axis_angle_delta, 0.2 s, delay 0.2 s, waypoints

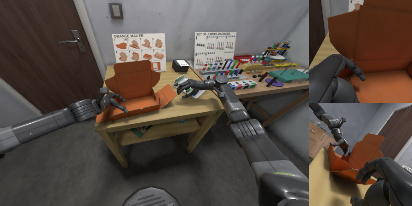R 586 -293 862, 11 66 -74, 16 73 67, 35, tips 15 23 124, 23 73 125, 6 73 125, -10 41 65, -21 39 59. L 587 52 849, 19 -68 -70, -97 -22 -5, 96, tips 30 39 104, 21 -65 126, 6 -121 123, -15 -130 111, -36 -119 90. Base. Head -12 36. Camera 158 -19 1268, 68 -17 -71, -21 -98 3

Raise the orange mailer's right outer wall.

right position: 0.1 0.2 -0.1; rotation: -0.60 0.59 -0.54 0.7; gripper: 4.3; thumb: 0.0 -0.5 0.0; index: 0.0 0.2 0.0; middle: 0.0 0.3 0.0; ring: 0.0 -0.1 0.1; little: 0.0 0.1 0.0
left position: 0.2 0.1 -1.0; rotation: 0.51 -0.86 0.10 2.0; thumb: -1.5 -0.2 0.2; index: 0.0 -0.1 0.0; middle: 0.0 0.4 0.2; ring: 0.1 0.0 0.0; little: 0.0 0.0 0.0
base: 0.0 0.0 0.0
head: 0.1 0.0
